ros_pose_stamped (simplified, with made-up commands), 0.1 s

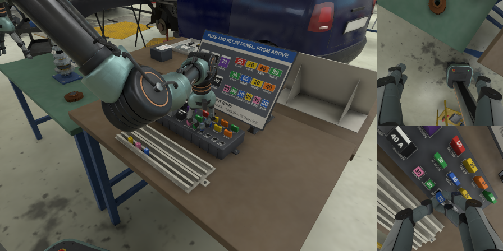R 446 -478 945, 12 -3 -99, 47 -88 9, 0, tips 0 -10 143, 12 11 147, -12 -5 141. L 514 360 1084, 0 0 -100, 0 -100 0, 126, tips 0 75 145, 12 -74 147, -12 -74 147. Base. Camera -226 -625 1442, 78 23 -59, 29 -96 1
right_pose: {position: {x: 0.4456, y: -0.4780, z: 0.9451}, orientation: {x: 0.968, y: 0.244, z: 0.054, w: 0.032}}
right_gripper: {position: 0.0000}
right_thumb: {thumb_x: 0.0000, thumb_y: -0.0101, thumb_z: 0.1434}
right_index: {index_x: 0.0115, index_y: 0.0106, index_z: 0.1466}
right_middle: {middle_x: -0.0115, middle_y: -0.0050, middle_z: 0.1410}
left_pose: {position: {x: 0.5142, y: 0.3600, z: 1.0838}, orientation: {x: 1.000, y: 0.000, z: -0.001, w: 0.000}}
left_gripper: {position: 0.1261}
left_thumb: {thumb_x: 0.0000, thumb_y: 0.0751, thumb_z: 0.1454}
left_index: {index_x: 0.0115, index_y: -0.0741, index_z: 0.1465}
left_middle: {middle_x: -0.0115, middle_y: -0.0741, middle_z: 0.1465}
base: {forward: 0.0000, left: 0.0000, turn_left: 0.000}

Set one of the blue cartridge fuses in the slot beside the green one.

right_pose: {position: {x: 0.4465, y: -0.4775, z: 0.9410}, orientation: {x: 0.967, y: 0.248, z: 0.054, w: 0.035}}
right_thumb: {thumb_x: 0.0000, thumb_y: 0.0108, thumb_z: 0.1323}
right_index: {index_x: 0.0115, index_y: -0.0174, index_z: 0.1306}
right_middle: {middle_x: -0.0115, middle_y: -0.0128, middle_z: 0.1361}
left_pose: {position: {x: 0.5142, y: 0.3599, z: 1.0839}, orientation: {x: 1.000, y: 0.000, z: -0.001, w: 0.000}}
base: {forward: -0.0001, left: -0.0001, turn_left: 0.000}
